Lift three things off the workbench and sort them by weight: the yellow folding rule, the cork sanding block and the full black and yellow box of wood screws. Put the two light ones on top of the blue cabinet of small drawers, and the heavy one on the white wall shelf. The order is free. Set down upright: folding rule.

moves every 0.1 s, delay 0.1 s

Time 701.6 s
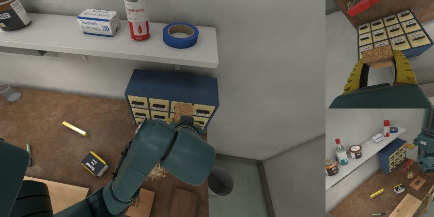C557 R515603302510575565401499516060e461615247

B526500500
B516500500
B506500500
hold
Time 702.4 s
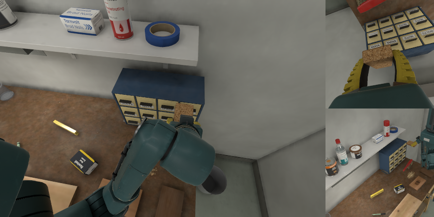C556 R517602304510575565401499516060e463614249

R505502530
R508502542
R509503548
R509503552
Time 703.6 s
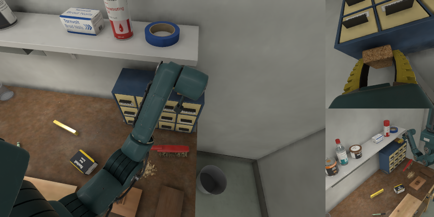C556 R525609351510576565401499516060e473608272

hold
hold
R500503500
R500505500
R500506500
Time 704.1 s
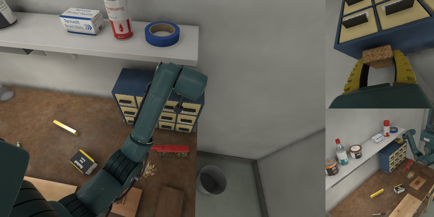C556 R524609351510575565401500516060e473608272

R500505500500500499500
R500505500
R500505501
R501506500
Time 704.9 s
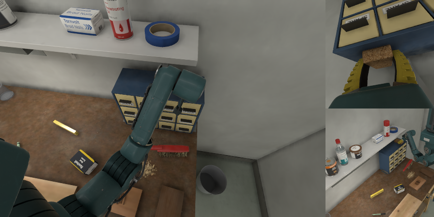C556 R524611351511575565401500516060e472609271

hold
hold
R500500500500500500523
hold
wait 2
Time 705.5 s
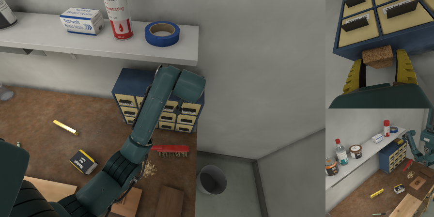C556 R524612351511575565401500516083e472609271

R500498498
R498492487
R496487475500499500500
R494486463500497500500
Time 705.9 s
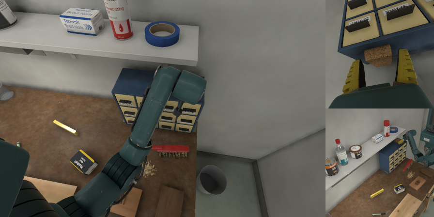C556 R524609347511575565401500516084e472609270

R492488455500496500500
R488495451499493501500
R483502454499490501497
R471510466500489500497
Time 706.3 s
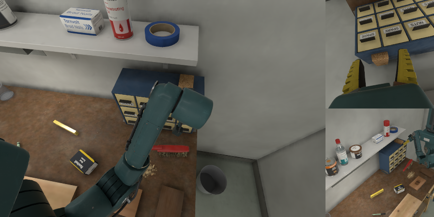C556 R518605325504575566400501506083e468612258

R459516480500488501497
R452519493500487501500
R451520502500488501500
R451521505500489501500
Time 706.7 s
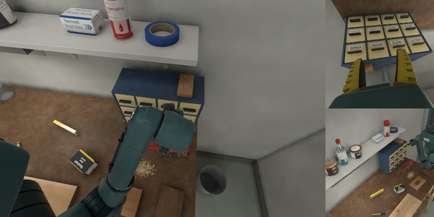C556 R501612321494575566400501490080e459616249

R452520505500489501496
R451521505500489501500
R451521506500489501500
R452520506501490500500
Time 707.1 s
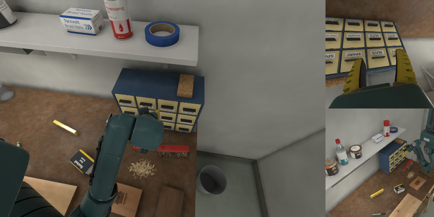C556 R480621323483575564403500475077e450620239

R452520506501490500496
R451520505500490501500
R451520506501490501497
R452521505501490501500
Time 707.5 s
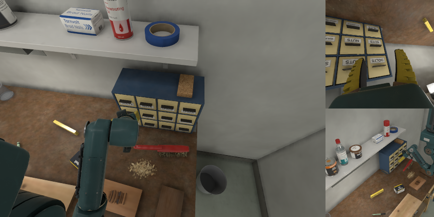C556 R459630326474574562408501461072e449621229

R452520505500490501500
R452520506500490501500
R451520506501490501496
R451520505501490501500
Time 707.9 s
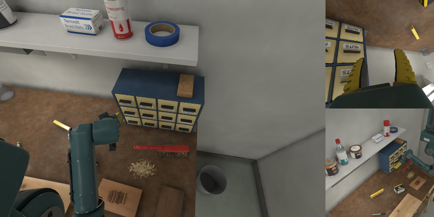C556 R437639328465574557415500447069e453622225

R452520505501490501497
R452521506500490501500
R451520506500490501500
R451520505501490501500
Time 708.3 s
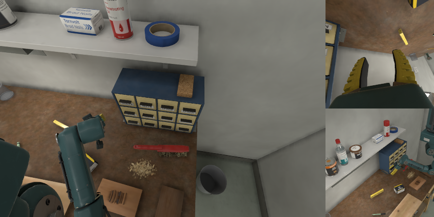C556 R416647331456574552424500435065e456624229

R452520505501490501496
R452520506500489501500
R452520506500489501496
R453521505500488501500
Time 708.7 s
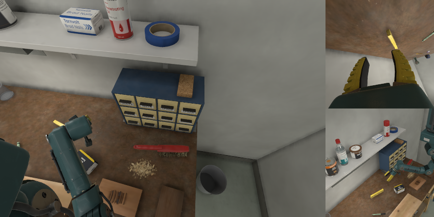C556 R395656333448573545435500424060e453626237

R454523505500487501500
R458528507501488501500
R465532507501490501500
R476529505500491501500
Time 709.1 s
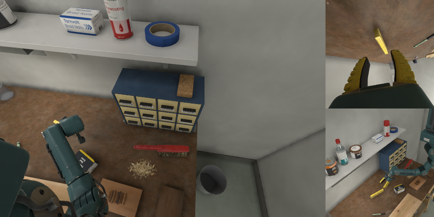C556 R375668336440572535450500414059e446627247

R487522504500493500500
R495512503
R499504501500499500500
R500500500
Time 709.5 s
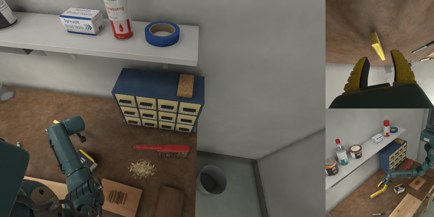C556 R370676337437572530457500410059e441628253

hold
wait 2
R500502500
R500504501
R499506501
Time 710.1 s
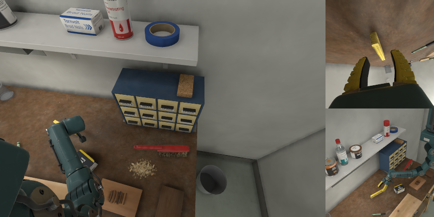C556 R370676337437572530457500410059e441628253

R499506500
R499506499
R500505500
R499505501
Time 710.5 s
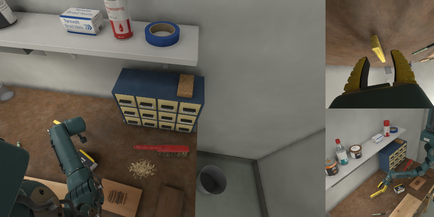C556 R370679337437572529457500410059e441628254

R500506501
R499506500
R500505500
R499505500
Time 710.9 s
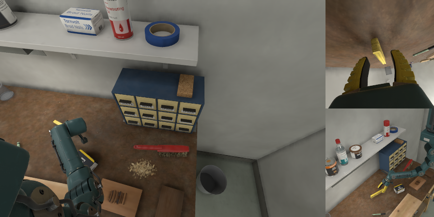C556 R370681337437572529457500410059e441628254

R499505501
R499505500
R500506500
R500506500
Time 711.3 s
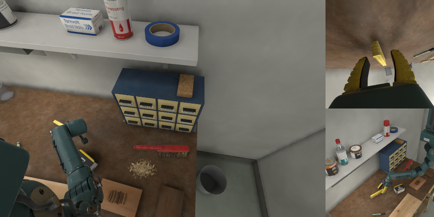C556 R369683338437572530457500410059e440628255

R499505501
R499505500500501500460
R500504500500501500460
R500502500501500500460
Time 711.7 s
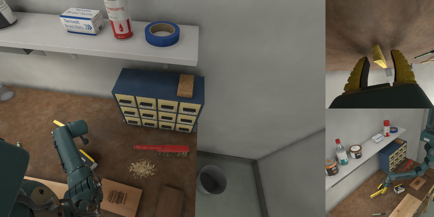C556 R369686338437572530457500410057e440628255

R500501501501500500460
R500501500500500500466
hold
hold
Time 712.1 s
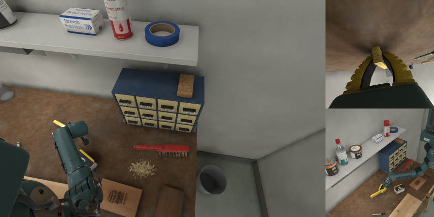C556 R369686338437572530457500410015e440628255

hold
R500501499
hold
hold
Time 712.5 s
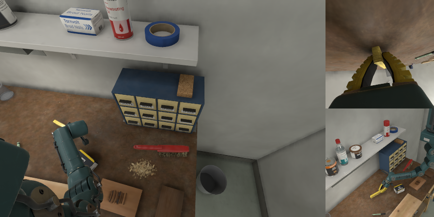C556 R369686338437572530456500410013e440628255

R501487500
R502472500
R506458503
R513453503500502501500
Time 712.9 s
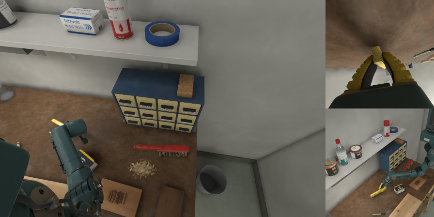C556 R369680338438572530456500410013e441628254

R522453505500506501500
R528455506500509500500
R531457507500510500500
R532458508500510500500
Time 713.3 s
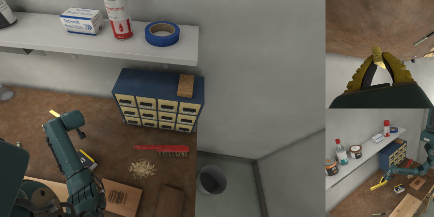C556 R379661339440572535449500414013e444626250

R534459508500510500500
R534459508500510501500
R534459507500510501500
R533458507500510500500
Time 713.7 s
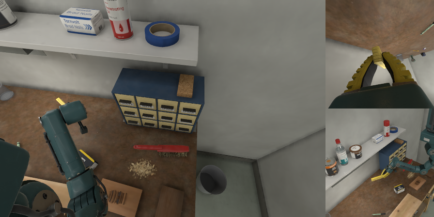C556 R393643342446572544437500422013e447625249

R533459507500509500500
R534459507500509500500
R534459507501510500500
R534459508501510500500
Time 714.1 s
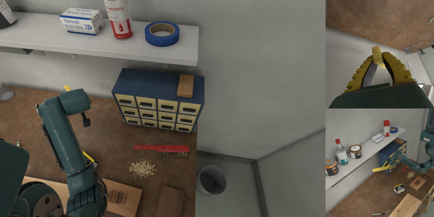C556 R408626345452572550427499432013e447622251

R537461508500510500500
R541465508500510500500
R545473508500508500500
R548481509
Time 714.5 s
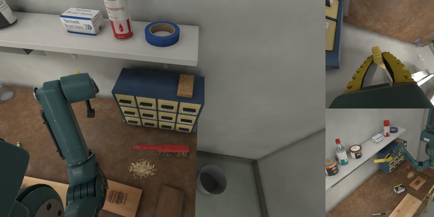C556 R424609348460572557417499444013e447617258

R550490510
R551496509501501499500
R551501509
R551503509
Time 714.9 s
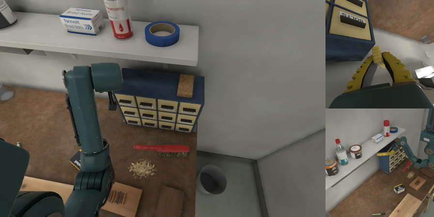C556 R446604352462572558416499446013e452614265

R550504509
R547505508
R537508506
R526509504
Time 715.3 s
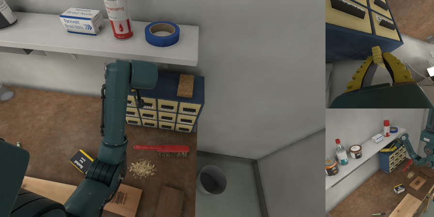C556 R468606356463572559415500447013e460612270

R513506502
hold
hold
hold
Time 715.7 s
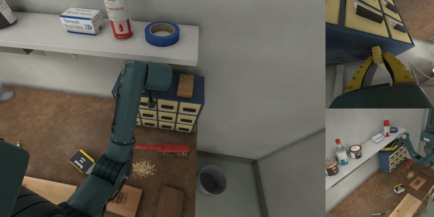C556 R475609357463572559415500447013e463611271

R500500500
R500502500
R500505500
R500506500
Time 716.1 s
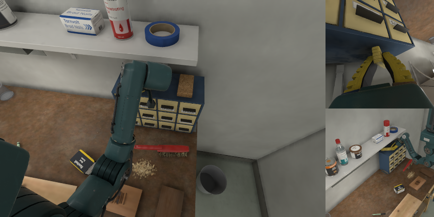C556 R475609357463572559415500447013e463612271

R500505500
R500505500
R500507499
R500500500500500500500
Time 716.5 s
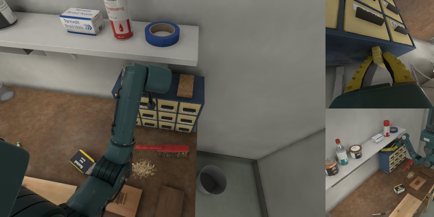C556 R475611357463572559415500447013e463613270

hold
R500500500
hold
hold
hold
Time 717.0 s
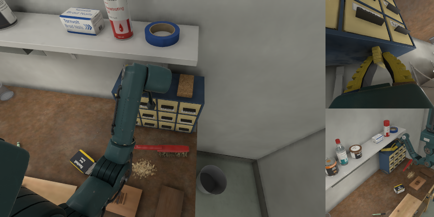C556 R475611357463572559415500447013e463612270

R500500499499500500537
hold
R500500500500500500500
hold
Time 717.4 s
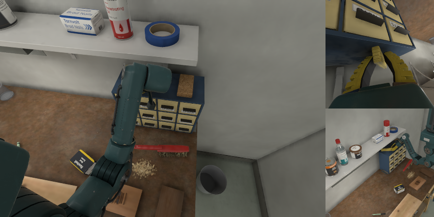C556 R475611357463572559415500447030e463612270

hold
hold
R502498497
R507491488
